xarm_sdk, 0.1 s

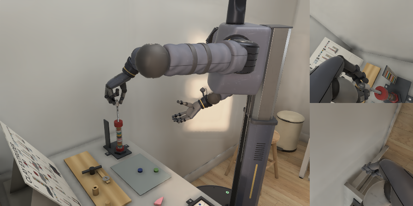R 272 -201 95, 94 32 11, 20 -25 -95, 96, tips 15 -12 123, 21 106 124, 4 106 125, -13 107 122, -28 104 102. L 532 116 264, 0 0 -100, -98 -18 0, 10, tips 15 -32 124, 24 -57 126, 6 -58 125, -10 -40 60, -21 -40 54. Base. Camera 279 1027 638, 9 -92 -38, -100 -10 0
right.set_servo_cartesian([272.3, -201.3, 95.5, -83.1, -17.2, -73.5])
right.set_gripper_position(850)
right.move_thumb(15.0, -12.0, 123.1)
right.move_index(21.1, 105.7, 124.2)
right.move_middle(4.0, 106.3, 125.3)
right.move_ring(-12.5, 106.7, 121.6)
right.move_little(-28.1, 104.4, 102.2)
left.set_servo_cartesian([531.8, 115.6, 264.2, -179.8, 0.2, -79.6])
left.set_gripper_position(92)
left.move_thumb(15.1, -32.1, 124.2)
left.move_index(23.6, -56.6, 125.9)
left.move_middle(6.2, -58.3, 124.6)
left.move_ring(-9.5, -40.1, 59.9)
left.move_little(-20.9, -40.3, 54.4)
base.move(0.0, 0.0, 0.0)

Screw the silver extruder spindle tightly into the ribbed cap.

right.set_servo_cartesian([272.1, -201.3, 95.5, -83.1, -17.2, -73.5])
right.move_thumb(14.9, -12.0, 123.1)
left.set_servo_cartesian([531.8, 115.5, 263.1, -180.2, 0.0, -79.6])
left.set_gripper_position(0)
left.move_thumb(16.0, -41.9, 121.4)
left.move_index(22.2, -49.8, 123.6)
left.move_middle(6.2, -54.3, 123.6)
left.move_ring(-9.5, -41.1, 57.4)
left.move_little(-20.7, -40.1, 52.6)
base.move(-0.3, 0.0, 0.0)
